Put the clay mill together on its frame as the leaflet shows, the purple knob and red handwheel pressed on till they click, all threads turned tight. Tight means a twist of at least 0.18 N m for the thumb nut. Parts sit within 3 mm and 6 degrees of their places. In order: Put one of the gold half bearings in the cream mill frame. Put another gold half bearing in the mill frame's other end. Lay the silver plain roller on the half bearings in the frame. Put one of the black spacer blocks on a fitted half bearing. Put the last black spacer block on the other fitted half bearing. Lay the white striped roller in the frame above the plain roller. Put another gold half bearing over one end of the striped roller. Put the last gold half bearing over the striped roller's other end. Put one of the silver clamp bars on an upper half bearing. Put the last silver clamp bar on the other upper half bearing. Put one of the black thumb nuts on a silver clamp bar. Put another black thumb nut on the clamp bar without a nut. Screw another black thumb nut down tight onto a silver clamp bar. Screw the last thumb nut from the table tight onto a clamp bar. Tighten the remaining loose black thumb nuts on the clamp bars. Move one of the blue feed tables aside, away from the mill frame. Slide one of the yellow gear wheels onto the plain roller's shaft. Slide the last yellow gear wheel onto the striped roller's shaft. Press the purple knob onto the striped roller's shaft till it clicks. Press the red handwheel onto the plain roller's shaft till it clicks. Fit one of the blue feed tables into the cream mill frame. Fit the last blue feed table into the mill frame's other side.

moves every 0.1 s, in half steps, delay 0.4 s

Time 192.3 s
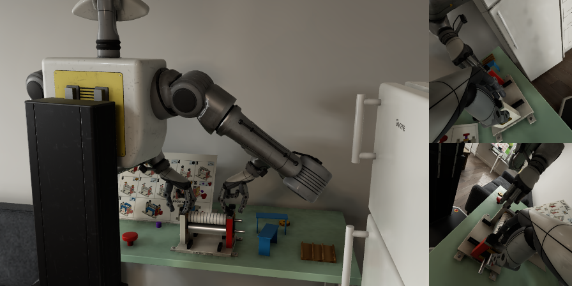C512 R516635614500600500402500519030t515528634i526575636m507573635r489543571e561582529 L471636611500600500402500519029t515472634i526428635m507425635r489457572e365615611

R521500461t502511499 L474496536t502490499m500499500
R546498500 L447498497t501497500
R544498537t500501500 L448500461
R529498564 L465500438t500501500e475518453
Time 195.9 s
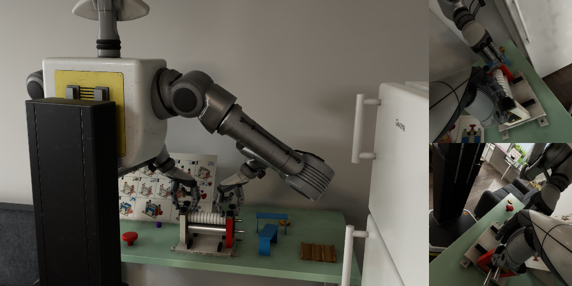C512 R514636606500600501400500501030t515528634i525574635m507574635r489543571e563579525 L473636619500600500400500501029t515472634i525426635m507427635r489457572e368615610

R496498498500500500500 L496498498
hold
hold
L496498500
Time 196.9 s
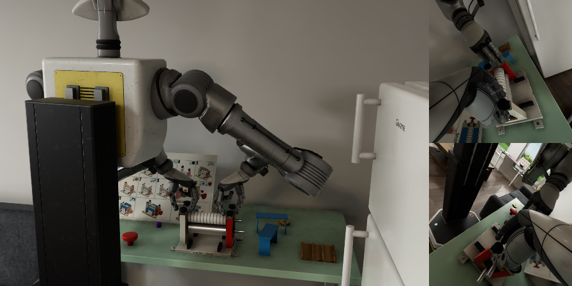C512 R514636609500600500400500491030t515528634i525574635m507574635r489543571e563578532 L472635617499600500400499491029t515472634i526426635m507426635r489457572e368618602

Rt501508500i500492500m500492500 Lt501492500i500508500m500508500
R498498499500502500500t502510500i500490500m500490500 L498498499500502500500t502490500i500510500m500510500
R497498501500514500500t500499500i500495500m500495500 L496498498500516500500t501494501i500501500m500501500
R496498498501530498500t501509497i499496498m500497498 L496498498500530500500t501486495i499506497m500506496r500500498
R498498499501538498500t503526490i498489495m499490494r500500497 L496500498498538499500t503470487i497514494m499514492r500500497
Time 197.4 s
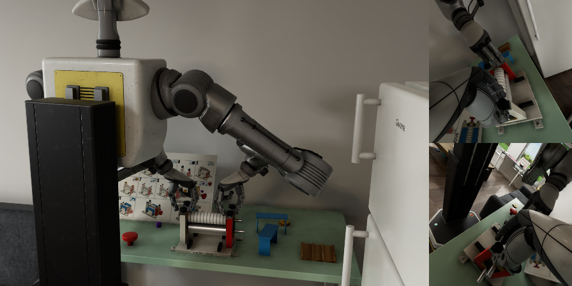C512 R514636609500600500400500491026t515530634i525572635m507572635r489543571e563578532 L472636617499600500400499491026t515471634i526429635m507429635r489457572e368618602

R498498499502538501500t505540482i497482493m499483491 L498498499498538499500t505461479i496522491m499520489r500500497e498482554
R498498499502538501500t505542480i496480492m499480490r500500497 L498496499498538499500t504465483i497520492m500517491r500500497
R496498498500538500500t505541480i496480492r500500497 L497496496500538500500t502473489i498516494m500512495r500500497
R496496500501538498500t505538482i497481492r500500497 L497496496500538500500t502473489i498517494m500512495r500500497
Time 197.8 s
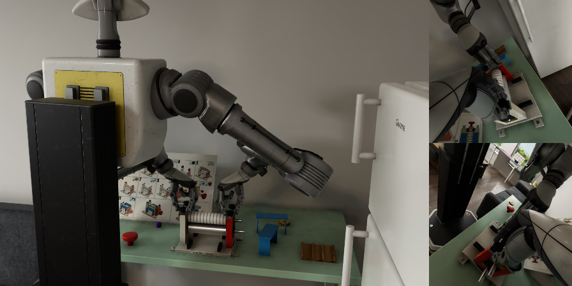C512 R514635609501600500400501502019t515531635i526566636m507567636r489543571e563579529 L472636617499600501400499502018t516466635i526432636m507432636r489457571e368616607

R497498501503538499500t503531487i498485494m498485493r500500497 L497496496498540499500t503469486i497518493m500514493r500500497
R497498501502538501500t503532487m498484493r500501497e476522464 L497496496498540499500t503465483i496520492m500516492r500499497
R498496499500538500500t504532487r500501497 L497496496498540499500t504464482i496521492m500517492r500499497
R497498501501538498500t504536484i496484494m499482492r500501497 L497496496500540500500t504464482
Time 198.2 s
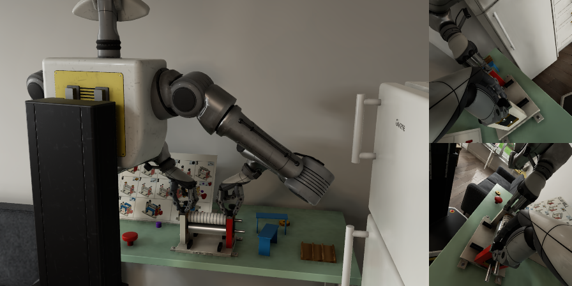C512 R514636609500600499406500534016t516534634i526565635m508567635r489543567e560581518 L472636617499600501406499533015t516464633i526433635m506434634r489457566e367611621

R497498501501540498500t504535485m499482492 L497496496500540500500t503464482m501516492r500499498
R498496499503538499500t504532487i497485495m499484493r500501498 L498496495499540502500t503464482e526476537
R497498501503538499500t504536484i497483493m498482491 L498496495497540501500t503464482i495520491r500499499
R497498501501538498500t505539481i497481492m498480490r500502499 L497496494498540499500t503464482r500498499
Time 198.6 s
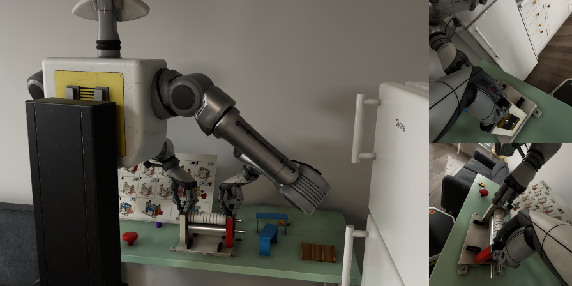C512 R514635609500600499417500556016t516534634i526565635m507567635r489544563e557584512 L472636617500600501417500556014t516464633i526433635m505435634r489456563e369606630

R497498501501538498500t505541479i497480491m499480489e448540483 L497496494500540500500t503464482
R499498502501538498500t505541480 L497496494499542502500t503464482i496521491
R498498499500536500500t505541480i496481492 L497496494499538502500t503464482
R498498499500522500500t505541480 L496496495500526500500t503464482
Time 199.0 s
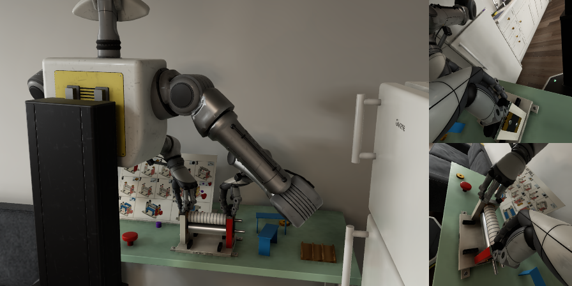C512 R514636609500600500437500577016t516534634i526565635m507567635r489545560e549590505 L472636617500600500436500577013t516464633i527433635m505435634r489455561e373601638

R498498499501508498500t506541479m496479489 L495496493t503464482i497522491
Rt506541479 Lt503464482
Rt506541479 Lt503464482
R496498498500500500500t506541479 Lt503464482
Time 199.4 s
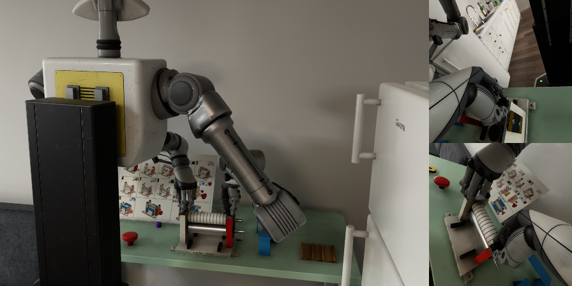C512 R514636609499600500463500593015t516534634i528564635m510567635r489547560e537599501 L473636617500600500461500592014t516464633i525432635m505435634r489453560e380595645

Rt506541480 Lt502464482
Rt506541480 Lt502464482
Rt506541480 Lt502464482
Rt506541480 Lt502464482i495522491
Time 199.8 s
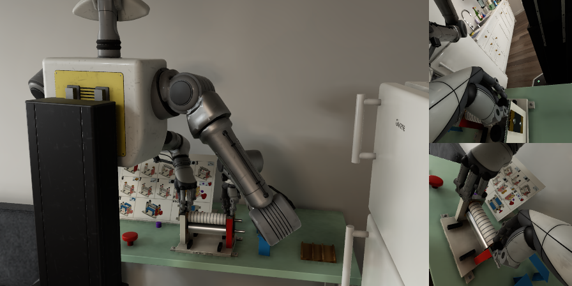C512 R514636609500600500464500593015t516534634i528564635m509567635r489547560e536599500 L473636617500600500463500593014t516464633i527433635m505435634r489453560e380595645

R496498498500500500500t507541480i494482492 Lt502464482
Rt507541480 Lt502464482
Rt507541480 Lt502464482
Rt507540481 Lt502464482m501515492
Rt503520493i498491497m498490496 Lt502464482
R497496501499496497500t500499500i501500500m500499500 Lt502464482
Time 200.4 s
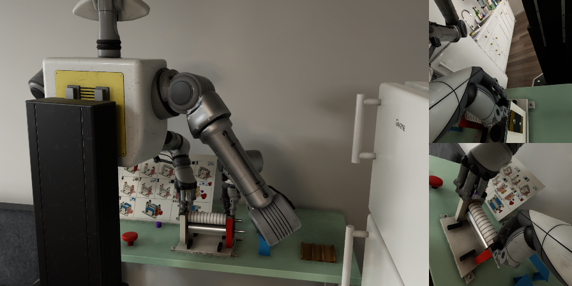C512 R514636609499600500465499594015t516534634i527564635m509567635r489547560e536599500 L473636617500600500463500593014t516464633i525432635m505435634r489453560e380595645

Rm501500500 Lt502464482
Ri500501500m501501500 Lt502464482m500515493
R496498498498490499500t500501500m500501500 Lt501464482
R496498498498474499500i499502500m500502500 Lt501464482
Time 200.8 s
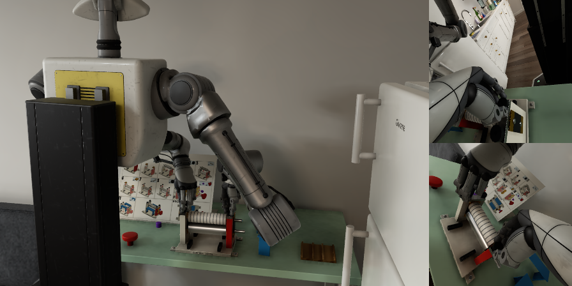C512 R514636609499600500465499594017t516534634i526566635m508567635r489547560e536599500 L473636617500600500463500593014t516464633i525432635m506435634r489453560e380595645

R498498499500448500500t500497499i500505500m500505500r500499501 Lt501464482
R498498499500418500500t499495499i500506500m499506500r500498505e602424555 Lt501464482
R496496498500402500500m499503500r500497507 Lt501464482
R498496499499400502500t500499500m499501500r500498507e580432593 Lt501464482
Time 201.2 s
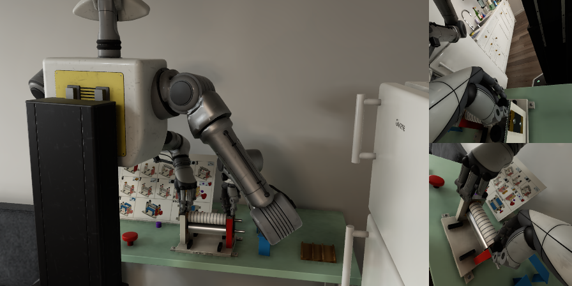C512 R514635609501600499459501591021t515530635i526567635m509569636r489547560e541596502 L473636617500600500463500593014t516464633i525432635m505435634r489453560e380595645

R499496497498400504500r500499506 Lt501464482
R497494496496396503500m499500500 Lt501464482
R496494498497420501500 Lt500464482
R496494498499462502500t500501500r500500501 Lt500464482
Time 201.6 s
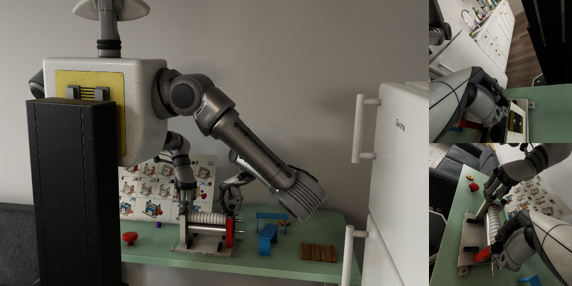C512 R514636609502600500420501559031t515526634i526573635m508574636r489544565e556584512 L473636617500600500463500593014t516464633i525432635m505435634r489453560e380595645

R496496495 Lt500464482i497523490
Lt500465482
Lt500464482
Lt500464482
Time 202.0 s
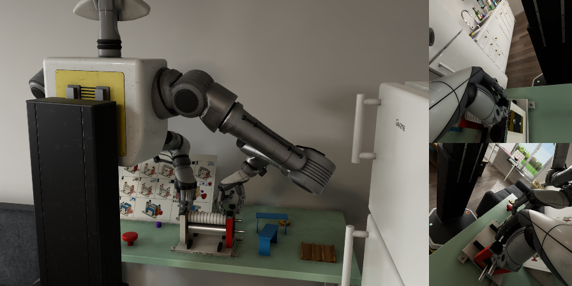C512 R515635609501600500400501492031t515527634i526573635m507574636r489543571e565576532 L473636617500600500463500593014t516464633i525432635m505435635r489453560e380595644

Rt500501500i500498500m500497500 Lt500464482i495521491
Rt501504501i500495500m500494500 Lt500464483
R495498497t501507501i500492500m500491500 Lt500464483i495522491
Rt502510500i500490500m500494500 Lt500464483
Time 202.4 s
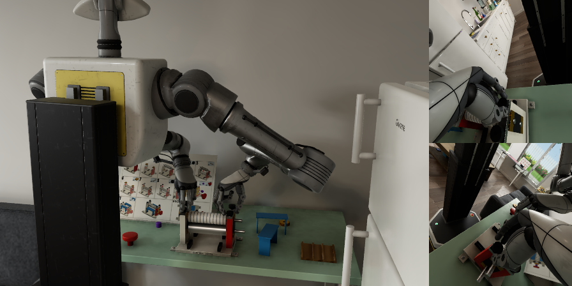C512 R514635609500600500400500491030t515528634i526573635m507574636r489543571e565576532 L473636617500600500463500593014t516464633i527434635m505436634r489453560e380595644

R496498498500504500500t500502500i499495500m500494500 Lt500464483
R496498498500516500500t501511496i498496498m500495497r500500499 Lt500464483
R496498498500530500500t503527489i497489495m499488493r500500497 Lt499464483
R499498497500538500500t505541481i497481492m499482490e491512466 Lt499464483
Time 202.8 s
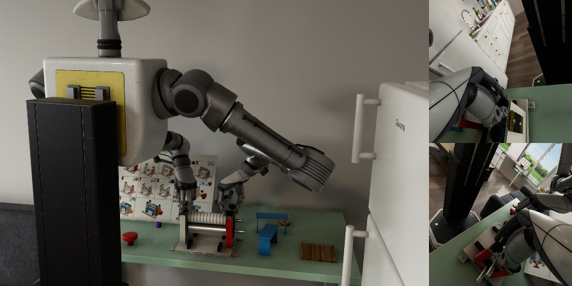C512 R514635609500600500400500491019t515532635i526568636m507567636r489543571e565576532 L473636617500600500463500593014t516464633i526433635m505436634r489453560e380595644

R496498498500540500500t505542479i497480491m499482490r500500497 Lt499464483
R495496497501538498500t505541480i496479491m499481490r500500497 Lt499464483
R495496497501538498500t505541480i495480492r500500497 Lt499464483
R495496497501538498500t505540480r500500497 Lt499464483
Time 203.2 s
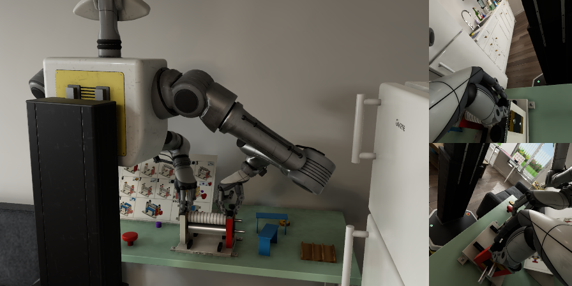C512 R514635609500600499400500502016t516533634i526566635m506565635r489543570e564576529 L473636617500600500463500593014t516464633i526433635m505436634r489453560e380595644

R496496500502538501500t505541480r500501497 Lt499464483
R496496500502538501500t505540480i497479491m501483491r500501497 Lt499464483
R496496500501538498500t504540480r500501497 Lt499464483
R494496499501538498500t504540480r500501498e470530468 Lt499464483
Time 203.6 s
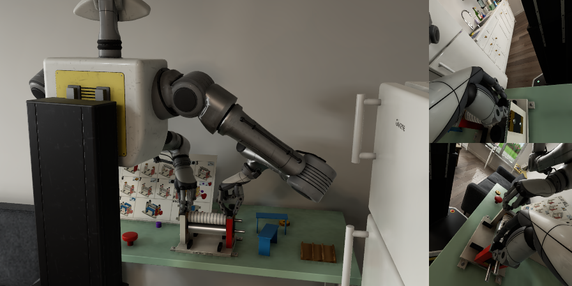C512 R514636609500600499405501531014t516535634i526566635m504564634r489543566e562579521 L473636617500600500463500593014t516465633i526433635m505436634r489453560e380595645

R494496499503540499500t504540480r500501499 Lt499464483
R494496499503540499500t504540480m502484492r500502499 Lt498464482m501514493
R494496499501538498500t504540480 Lt498464482
R494496499501538498500t504540480 Lt498464482
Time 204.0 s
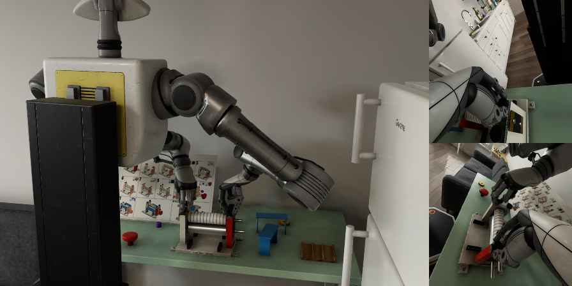C512 R515636609500600499419501559013t516535634i528565635m503563634r489545561e557583511 L473636617500600500463500593014t516465633i526433635m505436634r489453560e380595645

R494496499501538498500t504540480 Lt498464482
R494496499500538500500t503540480 Lt498464482i496523490
R494496499500534500500t503540480i494479491 Lt498464482
R494496499501522498500t503540480 Lt498464482
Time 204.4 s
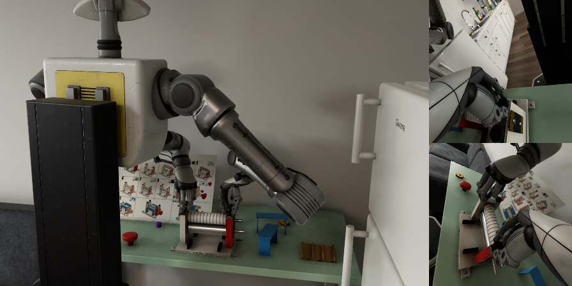C512 R515636609500600499437501578013t516535634i528565635m504563634r489547560e551589506 L473636617500600500463500593014t516465633i526433635m506435634r489453560e380595645

Rt503540480 Lt498464482
Rt503540480 Lt498464482
Rt503540480 Lt498464482
Rt502529488i496485494m501488494 Lt498464482
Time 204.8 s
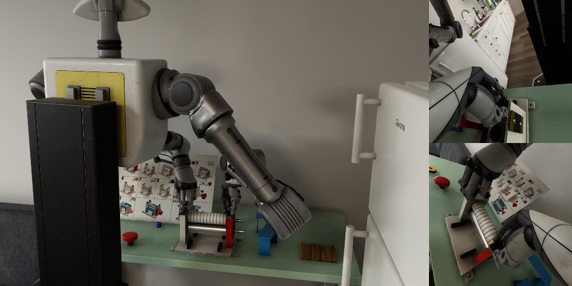C512 R515636609499600499462500593013t516535634i527565635m504563634r489547560e540597501 L473636617500600500463500593014t516465633i527434635m506435634r489453560e380595645

Rt500509498i499495499m501496499 Lt498464482
Rt500499500i500501500m500501500 Lt498464482
R496498500 Lt498464482
Rt500500499 Lt498464483
Ri500501500m500501500 Lt498464483
Rt500499499i500504500m500504500 Lt498464483
Rt499495500i500508500m500509500r500498504 Lt498464483
Rt499495500i499506500m501508500r500497507 Lt498464483
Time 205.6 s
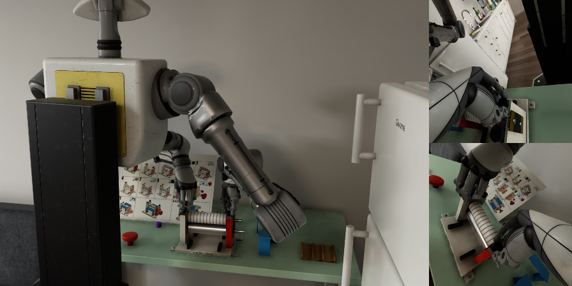C512 R514635609500600500464501593018t515532634i527567635m504565635r489547560e539597501 L473636617500600500463500593014t516465633i527434635m506435634r489453560e380595645

Rt499497501i499502500m501505501r500497507 Lt498464483i494523490
Rm501503501r500499506 Lt498464483
Rt500501500m502502501r500500504 L494496494t498464483
R496498498500496500500m502501500 Lt498464482i498523490
R496498498500482500500m501499500 Lt498464482
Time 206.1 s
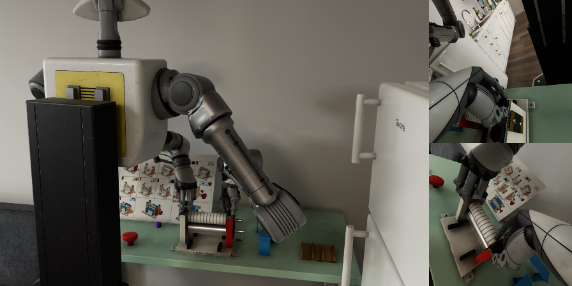C512 R514635609500600500464500593030t515527634i527574635m505573634r489544566e539597501 L473636617500600500463500593014t516465633i527434635m506435634r489453560e380595645

R496498498500464500500r500500501e549466522 Lt497464482
R496498498500434500500 Lt497464482i497523490
R498496499500410500500e601418570 Lt497464483
R501496498499402502500 Lt497464483
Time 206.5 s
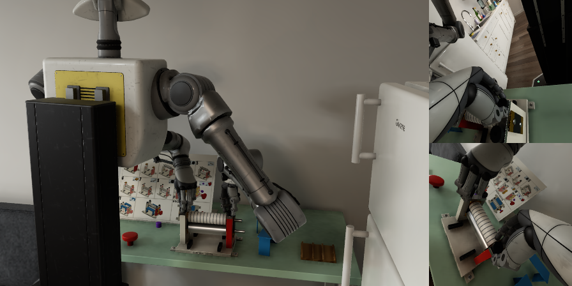C512 R514635609500600500463500593031t515527634i526573635m507575635r489544570e540597501 L473636617500600500463500593015t516465633i524433635m506435635r489453560e380595645

R498494499499400502500e565442599 Lt497464482
R496494498499396502500 Lt497464483i496523490
R496494498499402502500 Lt497464483
R496494498497440501500 Lt497464483
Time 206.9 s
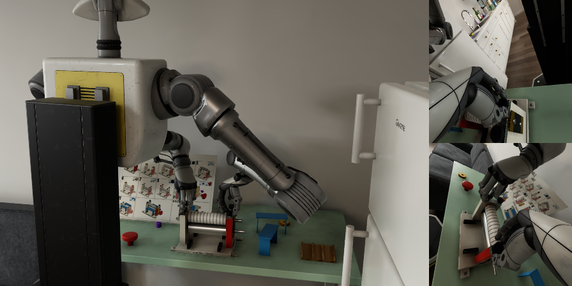C512 R514636609501600500426501567030t515528634i526573635m507574635r489544571e555585510 L473636617500600500463500593014t516465633i526433635m506435634r489453560e380595645

R496496498497480501500 Lt497464483
Lt496464483
Lt496464483
R496496498500500500500t500501500i499499500m500498500 Lt496464482
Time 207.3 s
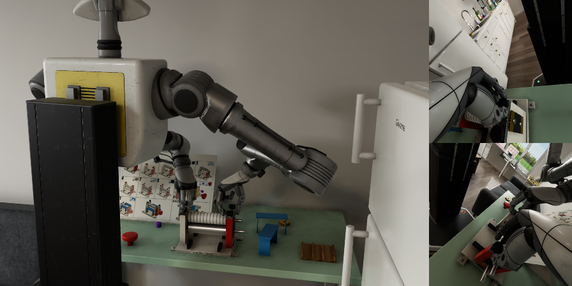C512 R514636609501600501400501494030t515528634i526573635m507574635r489544571e566575532 L473636617500600500463500593014t516465633i526433635m506435634r489453560e380595645

Rt501505500i499495500m500494500 Lt496464482
Rt501508500i500492500m500491500 Lt496464483
Rt502510500i500490500m500495500 Lt496464483
R495498497500504500500t500498500i500496500 Lt496464483
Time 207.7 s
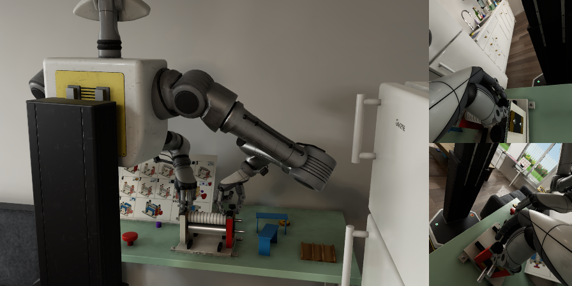C512 R514636609501600500400500491030t515528634i526573635m507574635r489544571e566575533 L473636617500600500463500593014t516465633i526433635m506435634r489453560e380595645

R495498497500516500500t501509497i499497498m499495497r500500499 Lt496464483
R496498498500530500500t503526490i498490495m499487494r500500497 Lt496464483
R497498496500538500500t505541482i497483493m499482491 Lt496464483
R496496495502538501500t505541481i497481493m499482491r500500497 Lt496464483
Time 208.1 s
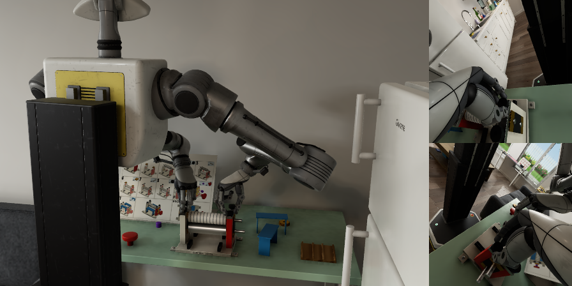C512 R514635609500600500400500491019t515532635i526567636m507567636r489544571e566575533 L473636617500600500463500593014t516465633i526433635m506435634r489453560e380595645

R496496495502538501500t505540481m498481491r500500497e487514461 Lt496464483
R496496495500540500500t505540480i496480492r500500497 Lt496464483
R493498496501540498500t505540481r500500497 Lt496464482
R493498496501538498500t505539480i496479491m502484492r500501497 Lt496464482
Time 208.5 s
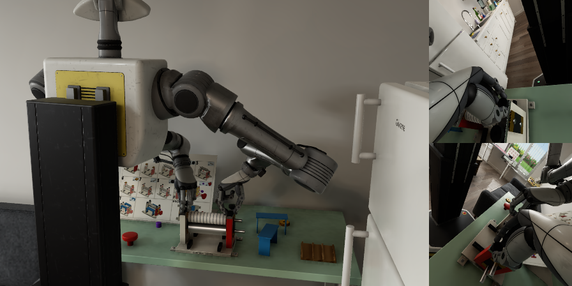C512 R514635609500600499400500510016t516533634i526566635m507565635r489544569e565575528 L473636617500600500463500593014t516465633i526433635m506435634r489453560e380595645

R493496496500538500500t504539481i496478491m503488494r500501497 Lt496464482
R491496495500540500500t504539481r500501497 Lt495464482
R492498494500540500500t504539481m501487493r500501498 Lt495464483i496524489
R491498491500538500500t504540480r500501498 Lt495464483
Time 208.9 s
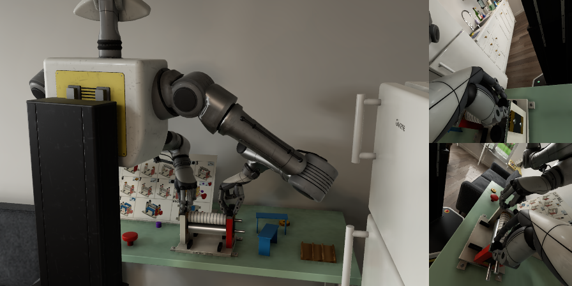C512 R515635609500600500409500541013t516535634i526567635m503560633r489544565e562578517 L473636617500600500463500593014t516465633i526433635m506435634r489453560e380595645

R490498493500538500500t504539481r500501499 Lt495464483
R490498493498540499500t504539481e456540472 Lt496464483
R490498493498540499500t504539480e451544476 Lt496464483i490521490
R489498494500538500500t504539480e451542478 Lt496464483
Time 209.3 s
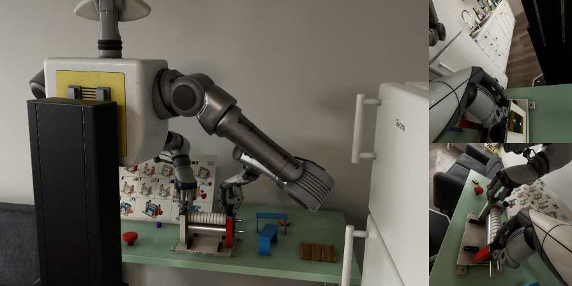C512 R515635609500600500424500565014t516535634i527567635m506562634r489545561e557583509 L473636617500600500463500593013t516465633i530435634m506435634r489453560e380595645

R489498494500538500500t504539480e449542481 Lt496464483
R489498494497536501500t504539480i495478490e449540486 Lt496463482i499523490
R488498496497522501500t504539481e466526495 Lt496463482i500523491
Rt504539480e488510501 Lt496463482i498523490
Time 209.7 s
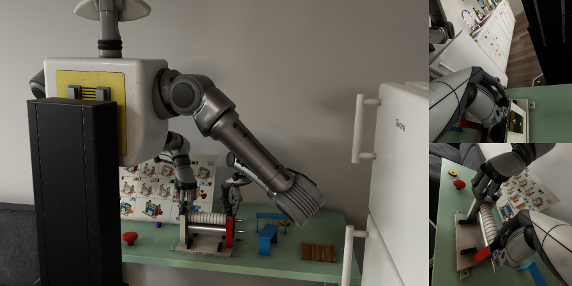C512 R515635609500600500443500582014t516534634i527567635m506562634r489546560e550589505 L473636617500600500463500593013t516465633i528435634m506435634r489453560e380595645

Rt504539480 Lt496463482i495523490m500514493
Rt504540481 Lt496463482
R496498498500500500500t504539481 L496498498500500500500t495463482
Rt504539481 Lt495463482i499523490
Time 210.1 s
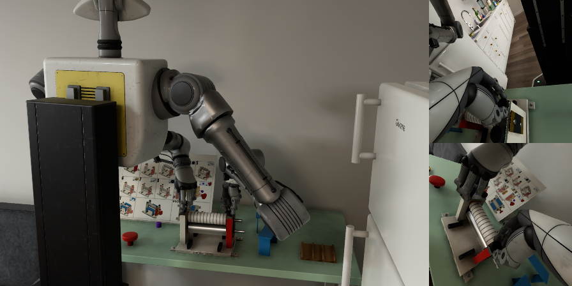C512 R515635609500600500462500593015t516534634i527567635m506563634r489546560e541596501 L473636617500600500463500593014t516465633i526434635m506435634r489453560e380595645

Rt504539480 Lt495463482
Rt504539480i495477490 Lt495463482
Rt504539481 Lt495464482i496523490
R496498498500500500500t504539481 L496498498500500500500t495464482
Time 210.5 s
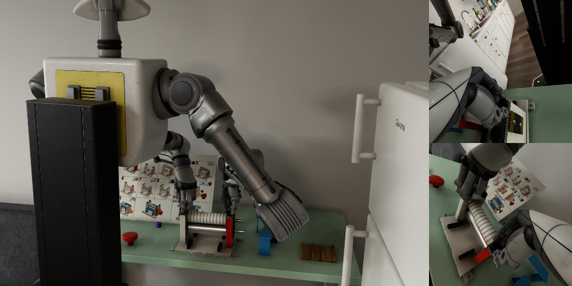C512 R515635609500600501462500593015t516534634i527567635m506564634r489546560e541596501 L473636617500600500463500593015t516466633i523433635m506435634r489453560e380595644

Rt504539481 Lt495464483
Rt504539481m499485493 Lt495464483
Rt504539481 Lt495464483
Rt504539481 Lt495464483
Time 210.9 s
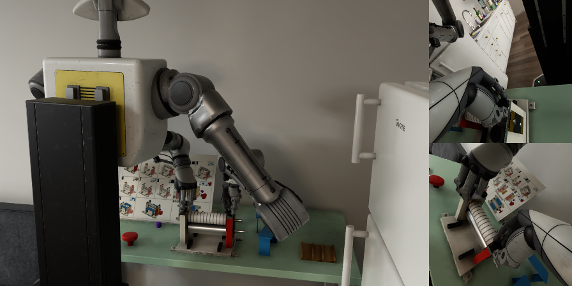C512 R515635609500600501462499593014t516534634i528566635m507563634r489546560e541595501 L473636617500600500462500593014t516465633i527434635m506435634r489453560e380595644

Rt501521493i496488496m500492497 Lt496481493i496512496m500507497
Rt500499500i500499500m501500500 Lt500500499i500501500m500501500
Ri500501500m500501500 Lt500501500i501500500m500499500
Li501500500
Rt500500499i500501500m500501500 Lt500499500i500499500m500499500
Lt500499500m500499500
Rt499496500i500504500m500505500 Lt499503500i500495500m500494500
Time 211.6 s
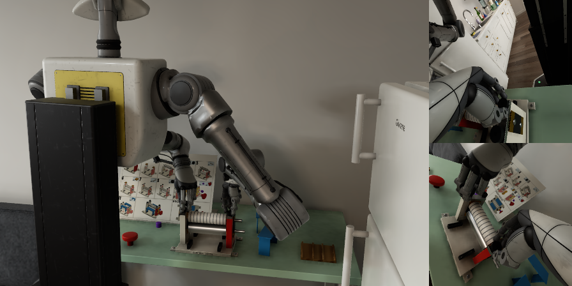C512 R515635609500600501462499593017t516533634i528567635m507564635r489546560e541595501 L473636617500600500462501592017t516467633i527433635m506435635r489453560e380595644

Rt499494500i499507499m500509500r500498505 Lt499505500i499494500m501492500r500502505
Rt499496501i498506500m500509500r500497507 Li498496500m501492500
Ri498502500m500504500r500498508 Lt500502500m501497500r500501506
Ri498499500r500500506 Lt500500501m500501500r500501506
Rt500501500i499498500m500499500 Lr500501505
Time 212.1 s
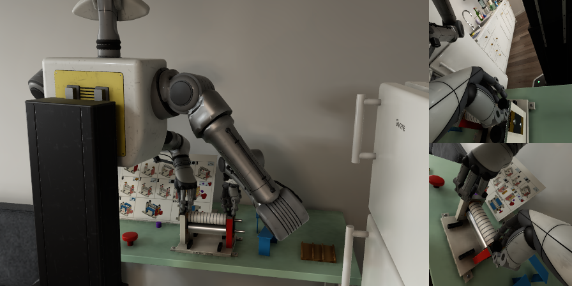C512 R515635609500600501462500593024t515530633i529571635m506568635r489546561e541595501 L473636617500600500462500593024t515470633i528429635m506430635r489453560e380595644

Lr500501503
hold
R496498498500494500500 L496498498500494500500r500500501
R492498498497480501500 L495498497502480501500r500500501
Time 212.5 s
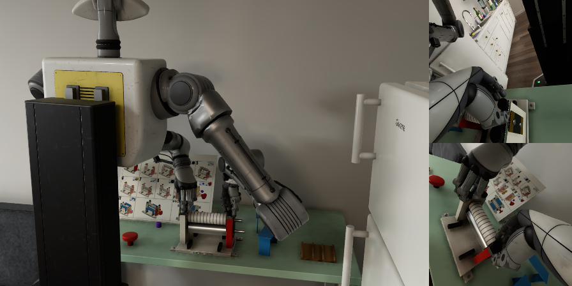C512 R515635609500600501462500593031t515527634i526574635m507575635r489543570e541595501 L473636617500600500462500593030t515473634i526426635m507426635r489456569e380595644

R491498500497452501500 L495498497502454501500
R496498500500422500500e595424556 L497498496501424498500
R498498499500406500500 L496498498501406498500e441564411
R499496497499400502500 L496498498501400498500
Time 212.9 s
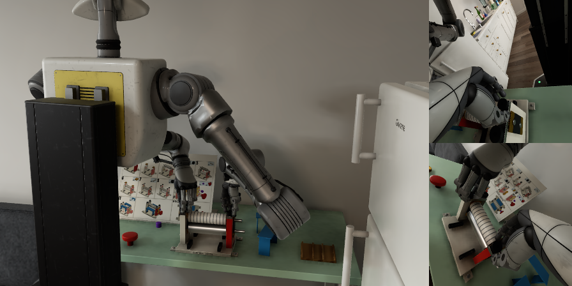C512 R514635609500600500456500590030t515527634i526573635m507574635r489544571e544594502 L472636617499600500456500590030t515472634i526426635m506427635r489456571e379596643

R501494507499416502500e550454593 L497498505501414498500
R504490522499442502500 L500494521503440499500
R504492539499466502500 L504494539503468499500
R507494551 L507496549503488499500
